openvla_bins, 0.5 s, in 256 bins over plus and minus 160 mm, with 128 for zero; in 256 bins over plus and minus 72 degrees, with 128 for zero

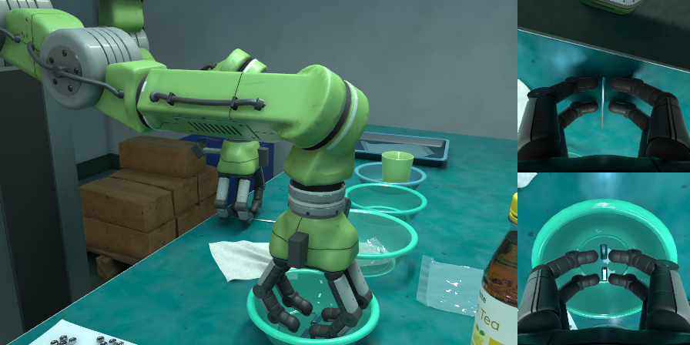R 60 179 556, 0 95 31, 87 16 -46, 12, tips 18 -14 131, 18 14 130, -18 14 130, -18 -14 130. L -31 82 873, 0 95 31, 29 -30 91, 13, tips 18 15 130, 18 -15 130, -18 -15 130, -18 14 130. Camera 354, 0 -95 -31

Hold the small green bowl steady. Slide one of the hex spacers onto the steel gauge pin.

128 134 130 128 127 128 24 128 128 128 128 128 128 128 128 128 128 128 128 127 132 129 128 128 128 11 128 124 128 128 132 128 128 131 128 128 124 128
